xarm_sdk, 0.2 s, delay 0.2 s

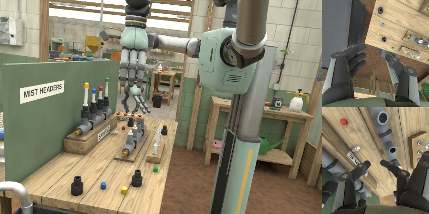R 468 -153 160, 2 10 -99, -81 59 4, 23, tips 0 -21 145, 23 103 129, 0 20 146, -23 103 129. L 494 398 397, -1 0 -100, 0 -100 0, 47, tips 0 33 144, 23 -31 147, 0 -31 147, -23 -31 147. Base. Camera 512 1092 483, -16 -96 -22, -98 14 12
right.set_servo_cartesian([467.8, -153.5, 160.4, 177.5, 5.5, -126.4])
right.set_gripper_position(153)
right.move_thumb(0.0, -20.9, 144.6)
right.move_index(23.0, 102.7, 129.1)
right.move_middle(0.0, 19.5, 146.4)
right.move_ring(-23.0, 102.7, 129.1)
left.set_servo_cartesian([493.8, 398.2, 396.9, -180.0, 0.4, 0.0])
left.set_gripper_position(314)
left.move_thumb(0.0, 33.4, 144.5)
left.move_index(23.0, -30.9, 146.6)
left.move_middle(0.0, -30.9, 146.6)
left.move_ring(-23.0, -30.9, 146.6)
base.move(0.0, 0.0, 0.0)

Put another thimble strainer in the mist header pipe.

right.set_servo_cartesian([515.7, -183.2, 101.1, 176.8, 10.7, -168.1])
right.set_gripper_position(159)
right.move_thumb(0.0, -21.5, 144.5)
right.move_index(23.0, 102.1, 129.4)
right.move_middle(0.0, 19.9, 146.4)
right.move_ring(-23.0, 102.1, 129.4)
left.set_servo_cartesian([494.0, 399.0, 396.6, -179.9, 0.4, 0.0])
left.set_gripper_position(316)
left.move_thumb(0.0, 33.2, 144.5)
left.move_index(23.0, -31.7, 146.0)
left.move_middle(0.0, -31.7, 146.0)
left.move_ring(-23.0, -31.7, 146.0)
base.move(0.1, 0.0, 0.0)
